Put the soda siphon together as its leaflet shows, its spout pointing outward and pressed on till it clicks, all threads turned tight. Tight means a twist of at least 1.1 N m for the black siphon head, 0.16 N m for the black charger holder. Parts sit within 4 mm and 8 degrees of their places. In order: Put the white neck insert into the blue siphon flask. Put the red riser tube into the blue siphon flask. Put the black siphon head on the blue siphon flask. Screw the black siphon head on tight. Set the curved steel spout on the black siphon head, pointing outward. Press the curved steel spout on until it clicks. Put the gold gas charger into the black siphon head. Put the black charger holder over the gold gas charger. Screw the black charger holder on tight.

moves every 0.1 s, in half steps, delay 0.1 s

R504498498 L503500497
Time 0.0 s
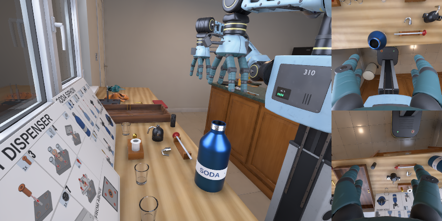C518 R541520460500600500519500402112t519434631i519566631m481566631r481434631e598470511 L546517379500600500480500598112t519566631i519434631m481434631r481566631e588475316

B502497506
B506491520
R500500500 B512483537
R496502502 L497500503 B517476551
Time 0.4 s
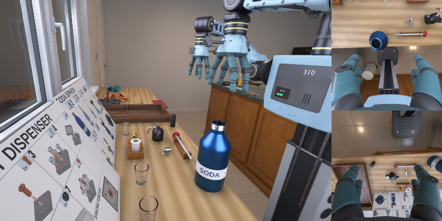C518 R538519458500600500523500403112t519434631i519566631m481566631r481434631e594470511 L546517376500600500476500597112t519566631i519434631m481434631r481566631e589475316

B520473558
B520474558
B517477550
B511484535
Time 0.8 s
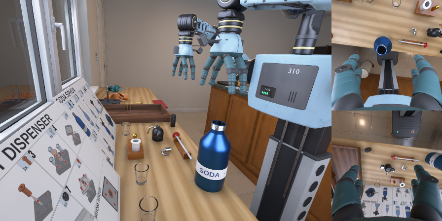C518 R517520448501600500539500408112t519434631i519566631m481566631r481434631e567469510 L540518370501600500460501592112t519566631i519434631m481434631r481566631e594475316

B505493517
hold
hold
hold
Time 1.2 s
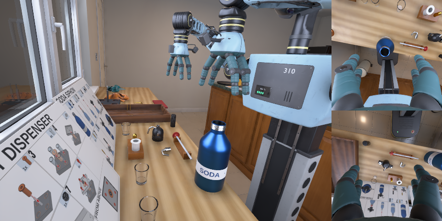C518 R514520444500600500544500410112t519434631i519566631m481566631r481434631e556469508 L540517367500600500456500590112t519566631i519434631m481434631r481566631e596475316

hold
hold
hold
hold
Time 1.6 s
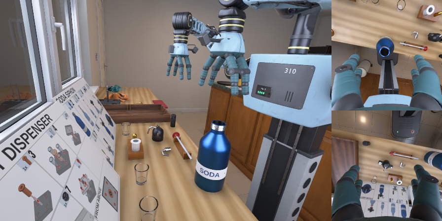C518 R514520445500600500544500410112t519434631i519566631m481566631r481434631e556470508 L539518367501600500456500590112t519566631i519434631m481434631r481566631e596475317

hold
hold
R499498504499504499500
R493498513493510496500
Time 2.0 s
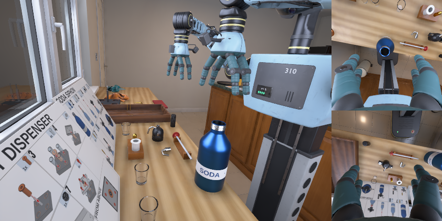C518 R514520444500600500544500410112t519434631i519566631m481566631r481434631e556470508 L540517367500600500456500590112t519566631i519434631m481434631r481566631e596475317

R486498523486518492500
R481500534478528488500e507538534
R477504544470536482500e510552542
R473510552463544476500e507570548
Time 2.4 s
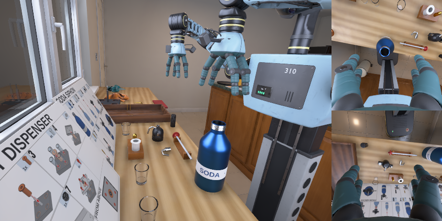C518 R511520448505599491533490406112t519434631i519566631m481566631r481434631e557473512 L540517367501600500456500590112t519566631i519434631m481434631r481566631e596475317

R470522552457546467500e503588549
R467538546451546459500e494606544
R468554531448544450500e482622533
R472570506445538442500e469634518
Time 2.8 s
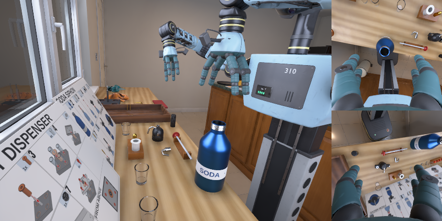C518 R506523456517591463504462408112t519434631i519566631m481566631r481434631e558487520 L540517367500600500456500590112t519566631i519434631m481434631r481566631e596475317

R477582475447530433500e455642496
R483590437451516429500e436646469
R492592398460504426500e418636439
R505584358471488429500e406618408
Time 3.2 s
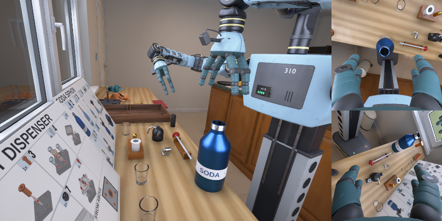C518 R502536452538565434471441425112t519434631i519566631m481566631r481434631e551509521 L540517367500600500456500590112t519566631i519434631m481434631r481566631e596475316

R518570327484476433500e393590377
R533554308500466442500e390552354
R546538304516458451500e395518334
R556524310532456467500e406486323
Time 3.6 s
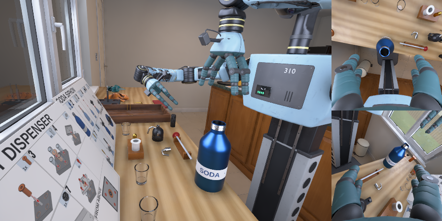C518 R505547425567538436460447425112t519434631i519566631m481566631r481434631e535526504 L540517367501600500456500590112t519566631i519434631m481434631r481566631e596475316

R560512326545456482500e423454317
R557502350555460500500e444424323
R543496376561466517500e467402331
R517492406560476538500e487388348 Le499500501
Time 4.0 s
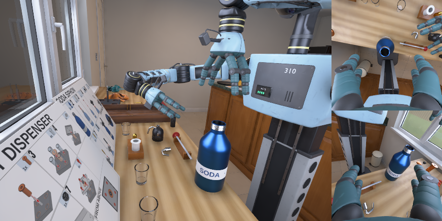C518 R513549397584541465476471407112t519434631i519566631m481566631r481434631e521521475 L540517367501600500456500590112t519566631i519434631m481434631r481566631e596475317

R474490437548482565500e505380378
R420488474531486593500e515378420
R374478508514482607500e521382457
R347464531504476612500e524394484
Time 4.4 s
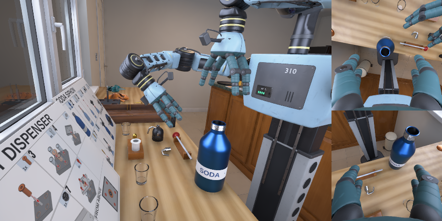C518 R508549388566575488492491401112t519434631i519566631m481566631r481434631e520503455 L540517367501600500456500590112t519566631i519434631m481434631r481566631e596475317

R343448544501470603500e524410498
R358440548504470589500e523428505
R385440543506474572500e520444505
R419450533506480552500e514460505
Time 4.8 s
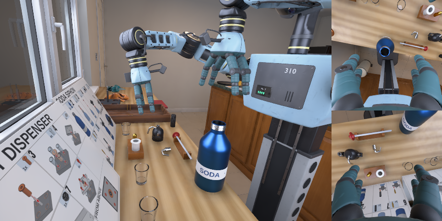C518 R482542395518598497512494401112t519434631i519566631m481566631r481434631e524487453 L540517367501600500456500590112t519566631i519434631m481434631r481566631e596475317

R452468521505488532500
R478484512
hold
R500498503500498503500
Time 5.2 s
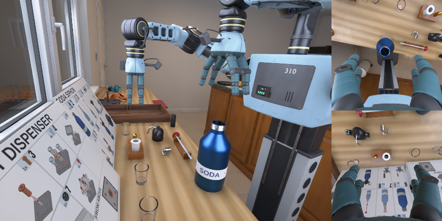C518 R474537398501600500519500402112t519434631i519566631m481566631r481434631e526482454 L540517367501600500456500590112t519566631i519434631m481434631r481566631e596475317

hold
hold
R503506500t500503500i500497500m500497500r500503500 L498508493503490494500
R503514500t500512500i500488500m500488500r500512500 L493520485507480490500
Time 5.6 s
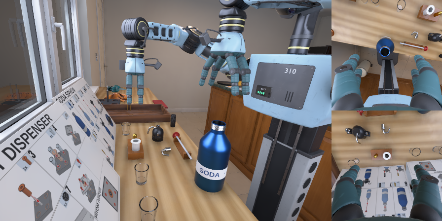C518 R473537398500600500520500402112t519434631i519566631m481566631r481434631e526481455 L540517367501600500456500590112t519566631i519434631m481434631r481566631e596475317

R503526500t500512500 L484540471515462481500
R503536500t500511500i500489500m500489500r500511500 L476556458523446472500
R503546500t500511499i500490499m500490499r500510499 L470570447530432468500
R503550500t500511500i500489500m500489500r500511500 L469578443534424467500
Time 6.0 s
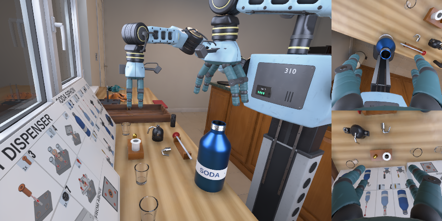C518 R473541398500600500520500402089t519448631i519553631m481553631r481447631e525483455 L537524363511599510437499578112t519566631i519434631m481434631r481566631e595479315

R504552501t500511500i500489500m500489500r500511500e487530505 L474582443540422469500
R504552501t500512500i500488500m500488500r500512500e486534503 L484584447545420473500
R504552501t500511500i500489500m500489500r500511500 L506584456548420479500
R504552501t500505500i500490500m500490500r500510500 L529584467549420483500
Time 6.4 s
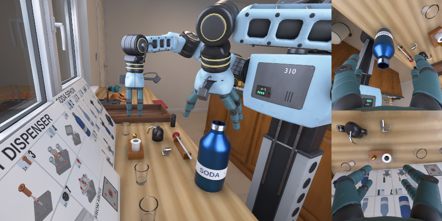C518 R473550398500600500520500402062t519462631i519540631m481540631r481460631e524486456 L533537354517591539410499543112t519566631i519434631m481434631r481566631e595490308

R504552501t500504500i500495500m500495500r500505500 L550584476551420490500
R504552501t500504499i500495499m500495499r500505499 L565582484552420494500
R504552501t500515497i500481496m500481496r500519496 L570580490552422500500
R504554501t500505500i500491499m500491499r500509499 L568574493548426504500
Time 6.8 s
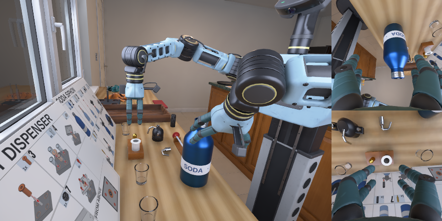C518 R473559398500600500520500402047t519469631i519532631m481532631r481468631e522490457 L539551351498575566400499499112t519566631i519434631m481434631r481566631e611502295

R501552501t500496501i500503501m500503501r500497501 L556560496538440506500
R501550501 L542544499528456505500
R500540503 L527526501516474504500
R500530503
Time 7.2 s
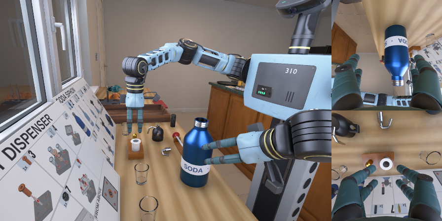C518 R474567398500600500520500402045t519469631i519530631m481530631r481470631e521494456 L547560350473559576406500467112t519566631i519434631m481434631r481566631e633511288

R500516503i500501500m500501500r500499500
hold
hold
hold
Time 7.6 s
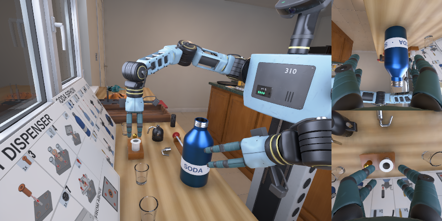C518 R473570398500600500520500402048t519468631i519532631m481532631r481468631e521496455 L548561350470558576407500464112t519566631i519434631m481434631r481566631e637513288

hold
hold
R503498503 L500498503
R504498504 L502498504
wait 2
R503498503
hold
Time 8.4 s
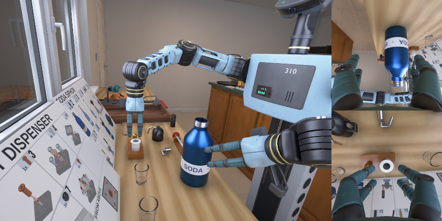C518 R474570398500600500520500402048t519468631i519532631m481532631r481468631e521495456 L548561350470558576407500464112t519566631i519434631m481434631r481566631e637513288

hold
R503506503t500505500i500495500m500495500r500505500 L494500506
R506514503 L485502513e475494501
R507528504t500505500i500495500m500495500r500505500 L469504521501500501500
R507538504t500503499i500494499m500494499r500506499 L457508528
R506548506t500501500i500498500m500498500r500502500 L448510531
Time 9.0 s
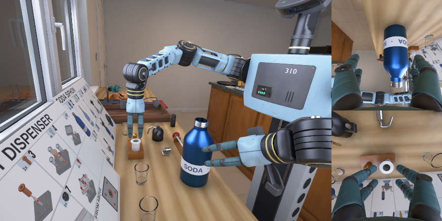C518 R474572398500600500520500402039t519472631i519528631m481528631r481472631e521496456 L546561352470557576407500464112t519566631i519434631m481434631r481566631e634512288

R504550504t500501500 L447512535
R503548503i500501500m500501500r500499500 L450514538
R503542503 L457518542
R504532501 L466526545
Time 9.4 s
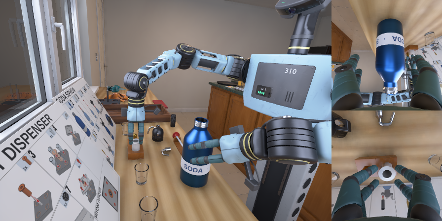C518 R475580399500600500520500402036t519474631i519526631m481526631r481474631e520500456 L537563357470557577407500464112t519566631i519434631m481434631r481566631e624513290

R503520503 L473530549
R503510503 L480532547
L486530544
L490524534
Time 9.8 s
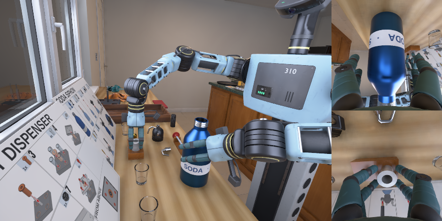C518 R475584399500600500520500402036t519474631i519526631m481526631r481474631e520502455 L532568364470557577407500464112t519566631i519434631m481434631r481566631e616515292

L494516524
hold
hold
hold
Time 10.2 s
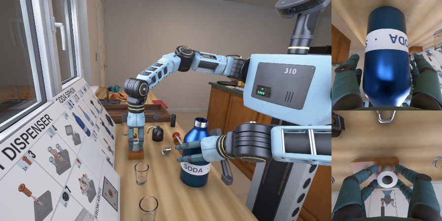C518 R475585399500600500520500402036t519474631i519526631m481526631r481474631e520502455 L530571369470557577407500464112t519566631i519434631m481434631r481566631e612517294

Rt500506500i500494500m500494500r500506500 Lt500494500i500506500m500506500r500494500
Rt500512500i500488500m500488500r500512500 Lt500488500i500512500m500512500r500488500
Rt500512500i500488500m500488500r500512500 Lt500488500i500512500m500512500r500488500
Rt500503499i500495499m500495499r500505499 Lt500489500i500511500m500511500r500489500
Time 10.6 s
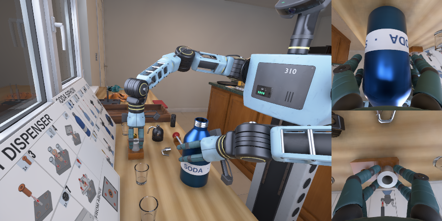C518 R475585399500600500520500402021t519482631i519519631m481519631r481481631e520502455 L530571369470557576407500464100t519557631i519442631m481442631r481558631e612517294

Rt500503500i500496500m500496500r500504500 Lt500498500i500501500m500501500r500499500
Rt500504499i500494498m500494498r500506498 Lt500498500i500504501m500505501r500494501
Rt500502500i500498500m500498500r500502500 Lt500494501i500511502m500513502r500487502
Rt500503499i500494498m500494498r500505498 Lt500490501i500517502m500518502r500482502
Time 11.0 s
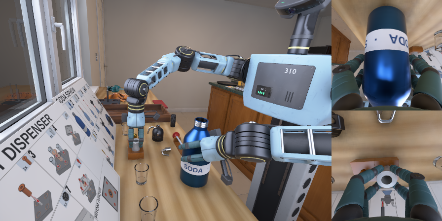C518 R475585399500600500520500402010t519487631i519513631m481513631r481487631e520502455 L530571369470557576407500464090t519553631i519447632m481446631r481555631e612517294

Rt500506498i500489496m500489496r500511496
Rt500509496i500485493m500485493r500515493 Li500514501
Ri500486494m500486494r500514494
Ri500488495m500488495r500512495 L501502501
